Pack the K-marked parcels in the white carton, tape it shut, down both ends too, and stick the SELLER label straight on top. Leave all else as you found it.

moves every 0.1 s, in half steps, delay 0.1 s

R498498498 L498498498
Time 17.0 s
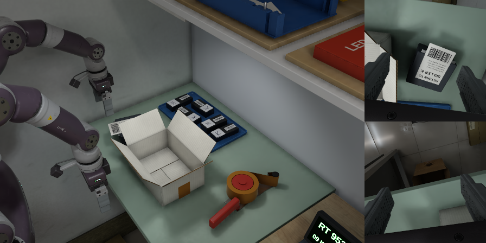C539 R435713427499600499450500586094e406603393 L425704525500600500449500586094e378613486

R498490498 L486498491
R498474498 L468498480
R498466498 L442496466
R497466497 L416496452
R497474497 L404498443
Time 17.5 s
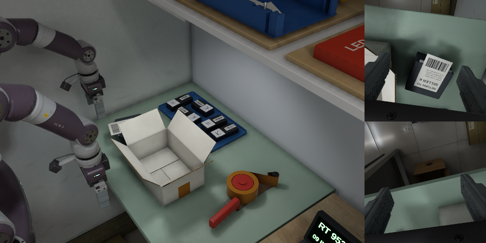C539 R435707427499600499450500586094e403601390 L413704519500600501450500586094e370607480

R498488498 L406498444
L418498453
L441498464
R500500500 L464498477
L486498491
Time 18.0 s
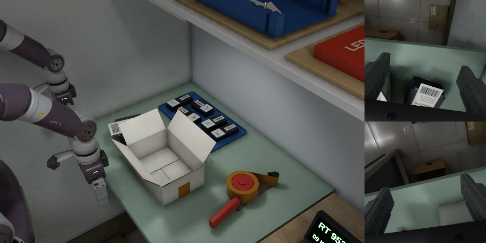C539 R435706427499600499450500586094e403600389 L395704508501600501450500586094e358600471

hold
hold
hold
hold
R497498497
L497496497
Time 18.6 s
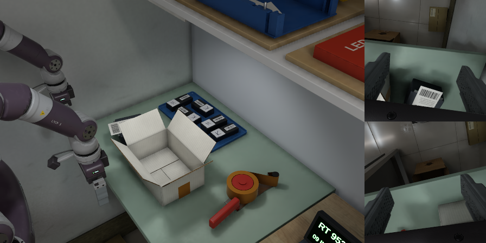C539 R435706427499600499450500586094e403600389 L394704508500600500450500586094e358600471

R498498498
hold
hold
R498498498 B501500500
B507500501
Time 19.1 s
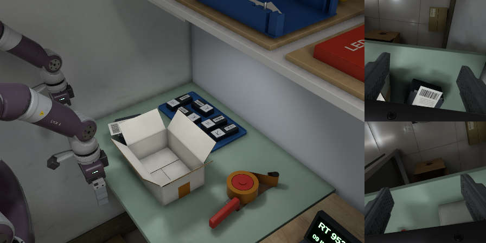C539 R435706427499600499450500586094e403600389 L394703507500600500450500586094e357600470

B517500502
B528500504
B539501505
B548501506
B554501507
